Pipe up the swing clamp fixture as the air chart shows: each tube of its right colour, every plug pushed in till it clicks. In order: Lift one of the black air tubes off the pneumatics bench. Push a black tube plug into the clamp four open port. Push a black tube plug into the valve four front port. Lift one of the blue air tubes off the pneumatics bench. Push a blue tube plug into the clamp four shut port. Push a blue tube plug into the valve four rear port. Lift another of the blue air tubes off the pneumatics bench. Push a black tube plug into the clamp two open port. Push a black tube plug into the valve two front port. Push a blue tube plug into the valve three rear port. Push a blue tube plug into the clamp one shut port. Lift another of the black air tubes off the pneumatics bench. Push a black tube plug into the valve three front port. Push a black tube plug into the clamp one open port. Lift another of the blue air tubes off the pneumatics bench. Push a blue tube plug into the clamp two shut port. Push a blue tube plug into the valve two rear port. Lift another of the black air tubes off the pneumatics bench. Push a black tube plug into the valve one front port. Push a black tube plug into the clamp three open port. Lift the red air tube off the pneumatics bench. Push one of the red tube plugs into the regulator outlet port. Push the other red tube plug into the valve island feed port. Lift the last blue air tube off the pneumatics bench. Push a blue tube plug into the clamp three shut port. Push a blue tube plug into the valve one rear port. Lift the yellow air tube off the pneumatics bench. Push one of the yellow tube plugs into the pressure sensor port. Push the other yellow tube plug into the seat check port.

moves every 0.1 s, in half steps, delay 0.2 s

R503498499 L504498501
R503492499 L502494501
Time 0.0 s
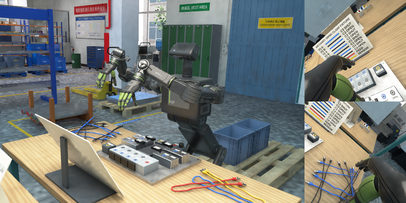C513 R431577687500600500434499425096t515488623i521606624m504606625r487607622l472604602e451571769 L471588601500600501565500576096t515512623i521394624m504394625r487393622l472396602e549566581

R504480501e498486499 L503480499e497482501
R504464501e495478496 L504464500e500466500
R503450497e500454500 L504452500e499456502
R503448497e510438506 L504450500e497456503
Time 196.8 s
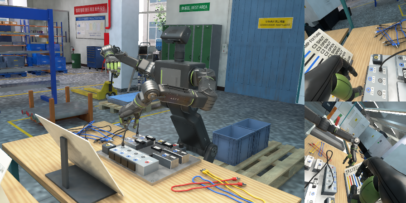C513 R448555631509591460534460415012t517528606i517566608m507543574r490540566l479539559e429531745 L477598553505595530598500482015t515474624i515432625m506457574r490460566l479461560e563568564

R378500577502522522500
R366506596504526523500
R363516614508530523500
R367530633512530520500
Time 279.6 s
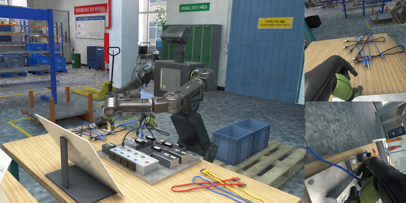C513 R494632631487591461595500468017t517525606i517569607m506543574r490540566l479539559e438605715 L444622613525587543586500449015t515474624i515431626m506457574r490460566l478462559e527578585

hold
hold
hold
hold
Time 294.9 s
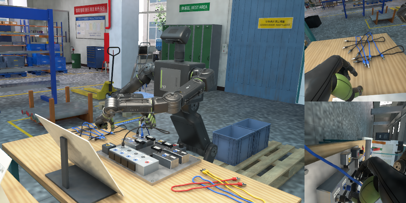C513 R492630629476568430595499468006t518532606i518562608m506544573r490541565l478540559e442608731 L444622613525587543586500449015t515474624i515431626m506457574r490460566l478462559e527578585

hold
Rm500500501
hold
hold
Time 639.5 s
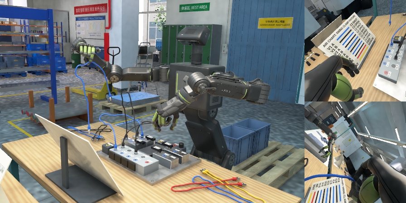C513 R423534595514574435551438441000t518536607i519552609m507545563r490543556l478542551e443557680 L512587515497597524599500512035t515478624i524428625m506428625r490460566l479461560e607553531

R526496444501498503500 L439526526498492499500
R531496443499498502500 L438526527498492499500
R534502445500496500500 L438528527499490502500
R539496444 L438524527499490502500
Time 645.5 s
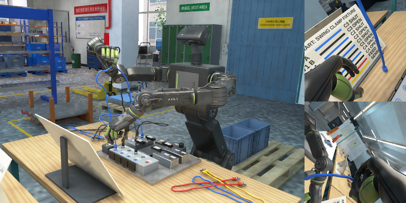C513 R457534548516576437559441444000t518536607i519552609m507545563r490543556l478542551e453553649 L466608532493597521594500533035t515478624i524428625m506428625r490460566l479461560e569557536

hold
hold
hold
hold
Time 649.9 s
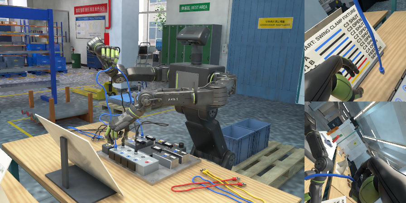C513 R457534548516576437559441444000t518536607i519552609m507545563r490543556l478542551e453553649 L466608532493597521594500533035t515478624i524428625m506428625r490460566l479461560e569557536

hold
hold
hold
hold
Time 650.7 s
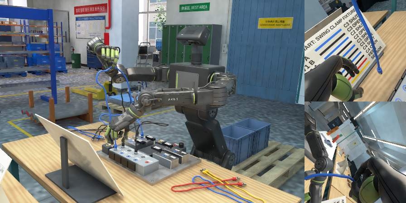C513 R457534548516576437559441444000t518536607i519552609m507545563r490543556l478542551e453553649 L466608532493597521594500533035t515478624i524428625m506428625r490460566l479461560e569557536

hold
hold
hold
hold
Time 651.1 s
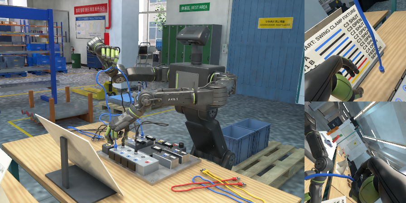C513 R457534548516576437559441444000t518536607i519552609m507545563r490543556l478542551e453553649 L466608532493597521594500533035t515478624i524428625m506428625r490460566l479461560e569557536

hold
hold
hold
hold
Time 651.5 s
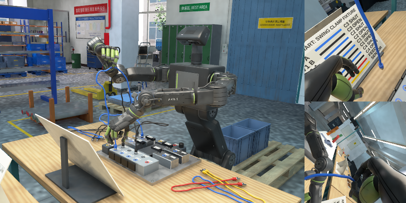C513 R457534548516576437559441444000t518536607i519552609m507545563r490543556l478542551e453553649 L466608532493597521594500533035t515478624i524428625m506428625r490460566l479461560e569557536

hold
hold
hold
hold
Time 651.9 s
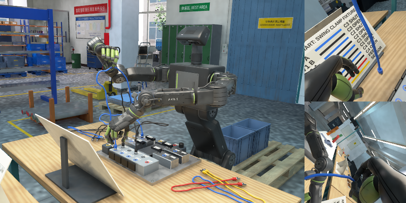C513 R457534548516576437559441444000t518536607i519552609m507545563r490543556l478542551e453553649 L466608532493597521594500533035t515478624i524428625m506428625r490460566l479461560e569557536

hold
hold
hold
hold
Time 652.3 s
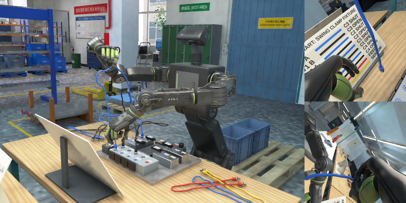C513 R457534548516576437559441444000t518536607i519552609m507545563r490543556l478542551e453553649 L466608532493597521594500533035t515478624i524428625m506428625r490460566l479461560e569557536

hold
hold
hold
hold
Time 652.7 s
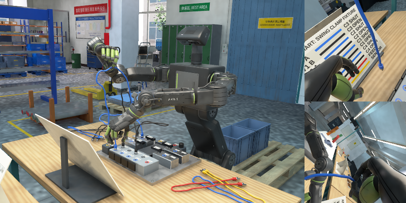C513 R457534548516576437559441444000t518536607i519552609m507545563r490543556l478542551e453553649 L466608532493597521594500533035t515478624i524428625m506428625r490460566l479461560e569557536

hold
hold
hold
hold
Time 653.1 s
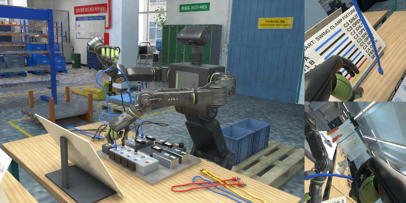C513 R457534548516576437559441444000t518536607i519552609m507545563r490543556l478542551e453553649 L466608532493597521594500533035t515478624i524428625m506428625r490460566l479461560e569557536

hold
hold
hold
hold
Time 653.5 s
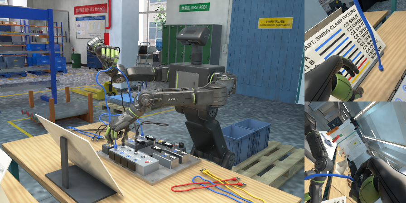C513 R457534548516576437559441444000t518536607i519552609m507545563r490543556l478542551e453553649 L466608532493597521594500533035t515478624i524428625m506428625r490460566l479461560e569557536

hold
hold
hold
hold
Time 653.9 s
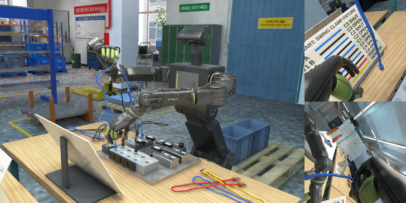C513 R457534548516576437559441444000t518536607i519552609m507545563r490543556l478542551e453553649 L466608532493597521594500533035t515478624i524428625m506428625r490460566l479461560e569557536

hold
hold
hold
hold
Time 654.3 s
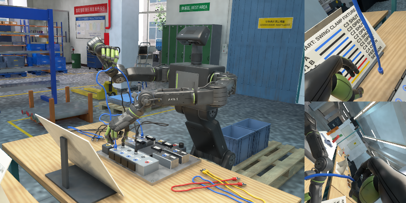C513 R457534548516576437559441444000t518536607i519552609m507545563r490543556l478542551e453553649 L466608532493597521594500533035t515478624i524428625m506428625r490460566l479461560e569557536

hold
hold
hold
hold
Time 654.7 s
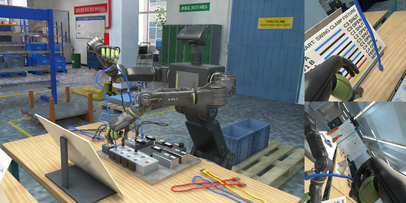C513 R457534548516576437559441444000t518536607i519552609m507545563r490543556l478542551e453553649 L466608532493597521594500533035t515478624i524428625m506428625r490460566l479461560e569557536

hold
hold
hold
hold
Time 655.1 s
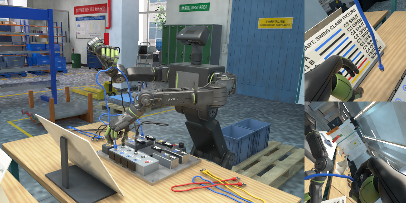C513 R457534548516576437559441444000t518536607i519552609m507545563r490543556l478542551e453553649 L466608532493597521594500533035t515478624i524428625m506428625r490460566l479461560e569557536

hold
hold
L492498521502500501500t500501500i500499500m500499500
L480498540
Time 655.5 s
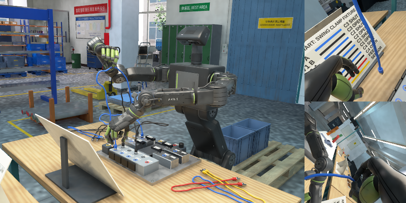C513 R457534548516576437559441444000t518536607i519552609m507545563r490543556l478542551e453553649 L466608532493597521594500533035t515478624i524428625m506428625r490460566l479461560e569557536

L471500553502500501500
L469504557503500503500e469496514
L476514555e473502513
L485520545502500501500e480510512
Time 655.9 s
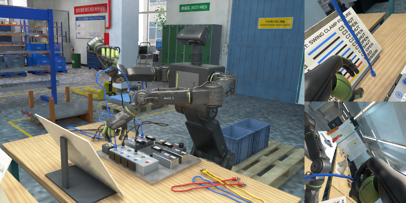C513 R457534548516576437558441444000t518536607i519552609m507545563r490543556l478542551e453553649 L460609542492597523594500533036t515479624i524428625m506428626r490460566l479461560e564557538

L492524531
L496520520m500501500
L508514512t501493499i500503500m500504499l500500499
L514500508t500498500m500502500l500499500
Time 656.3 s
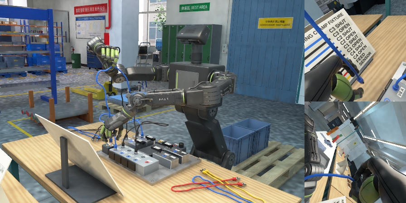C513 R457534548516576437558441444000t518536607i519552609m507545563r490543556l478542551e453553649 L457614549492597524594500533036t515479624i524428625m506428626r490460566l479461560e561559540

R503496503500498500500 L515496506t501491498i500505499m500505498r500500499l500500499
L513496505t500502501i500499500m501500500r500500501l500500501
L511498504t500502501i500499500m500499500
L509498504m500498501r500500501
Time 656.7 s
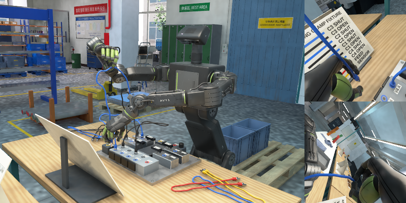C513 R457534548516576437559441445000t518536607i519552609m507545563r490543556l478542551e453553649 L460614551492597524594500533026t516472623i524432625m506432624r490460566l479461559e563558539

hold
hold
hold
hold
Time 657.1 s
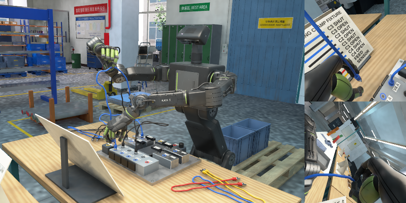C513 R457534548516576437559441445000t518536607i519552609m507545563r490543556l478542551e453553649 L461614551492597524594500533031t515476624i524430625m506430625r490460567l478461560e564558538

hold
hold
hold
hold
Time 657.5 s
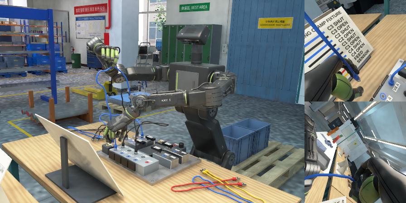C513 R457534548516576437559441445000t518536607i519552609m507545563r490543556l478542551e453553649 L461614551492597524594500533031t515476624i524430625m506430625r490460567l478461560e564558538

hold
hold
hold
L499498502t500497500i500501500m500502500
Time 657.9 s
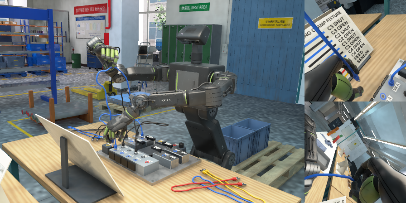C513 R457534548516576437559441445000t518536607i519552609m507545563r490543556l478542551e453553649 L461614551492597524594500533031t515476624i524430625m506430625r490460567l478461560e564558538

L497498501t500494500i500504500m500505500
L496500499
L496500499t500495500i500504500m500505500
L496498499t500496500i500504500m500505500
L497498501t500496500i500504500m500505500
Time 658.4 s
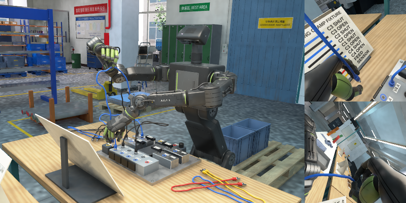C513 R457534548516576437559441444000t518536607i519552609m507545563r490543556l478542551e453553649 L459615550492597524594500533021t515470624i524434625m506435625r490460567l478461560e563559539

L497498501t500496500i500504500m500505500
L497498501t500496500i500504500m500505500
Lt500496500i500504500m500504500
L502498501t499500500i500504500
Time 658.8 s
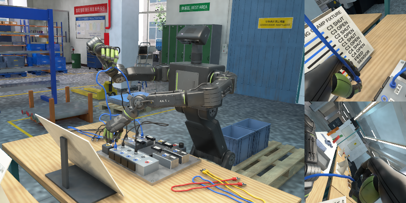C513 R457534548516576437559441444000t518536607i519552609m507545563r490543556l478542551e453553649 L458615550492597524594500533011t515466624i524438625m506441625r490460567l478461560e562559539

L502498501t500494498i499502499m500502499r500500499l500500499
Lt501487495i499504498m500504497r500500497l501500497
Lt502482493i499506497m500506496
Lt502484494i499508497r500500497l501499497
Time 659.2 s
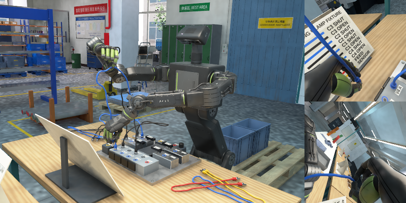C513 R457534548516576437559441445000t518536607i519552609m507545563r490543556l478542551e453553649 L458615550492597524594500533008t515465624i524440625m506443625r490460566l478461559e562559540

Li498509497m499507497r500500497l501500497
Lr500500497l500500498
Lr500500497l500500498
R500502504500502500500
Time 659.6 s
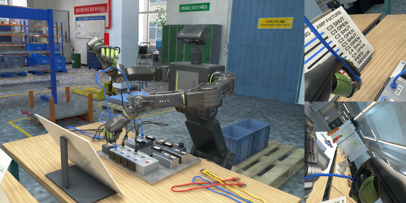C513 R457534548516576437559441445000t518536607i519552609m507545563r490543556l478542551e453553649 L458615550492597524594500533005t515462623i524439625m506445624r490460561l479461555e562559540

R499508508 Li498510497m501503499r500499497l500499498
R495514513502502501500
R492518516502502501500 L502496505
R488524519502504501500 L510494519499502502500i498512496r500499498l500499498
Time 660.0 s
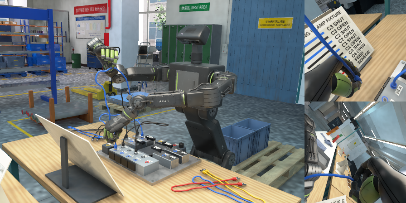C513 R457536549516576437558441444000t518536607i519552609m507545563r490543556l478542551e452554651 L458615550492597524594500533004t516461623i524439625m506447623r490459559l479460553e562559540

R487528523501504503500 L517492533499506502500t500492498i498509497m500499501
R485532527503504503500 L522494538495514502500e516492493
R484534530504504501500e488520532 L523498539492520505500r499499499e512494492
R482536530504504501500 L526504538491524507500t500491497
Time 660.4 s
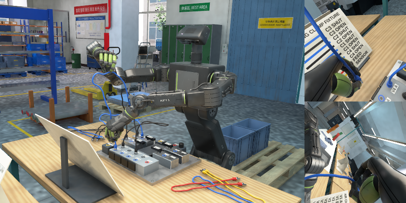C513 R453542553513577438558443441000t518536607i519552609m507545563r490543556l478542551e449559656 L460614555491597523596501530004t516462624i524439625m506447624r490458557l478459551e564558538

R482532530503506503500 L525506535491526507500
R484532526 L523516530491526507500
R487526523502504501500 L520526527491526507500
R491520518502504501500 L515534517491524507500
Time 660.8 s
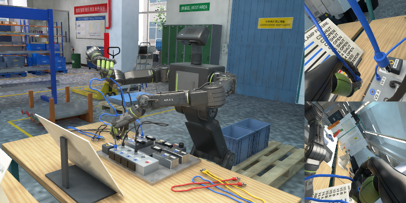C513 R448550560509579439556445438000t518536607i519552609m507545563r490543556l478542551e447564664 L466616563490598517599509509004t516462624i524439625m506447624r490458556l478459551e568559537

R492514516 L511536511493522508500
R495510513502502501500 L506536507496514505500
R498506510 L503530503499506502500
L502516501
